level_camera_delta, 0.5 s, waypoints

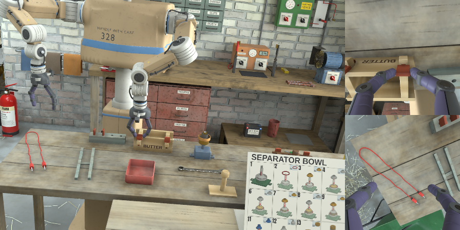R -506 612 1481, 10 100 -1, 90 -9 -42, 93, tips 0 -55 146, 0 55 146. L -84 726 1503, 4 99 14, -100 3 3, 23, tips 0 21 146, 0 -19 147. Base. Camera 812, 3 38 92, 100 -9 0

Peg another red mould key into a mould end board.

R500500500500500500501t500499500i500500500 L471468512497461503531t500515500i500483499 B500500500
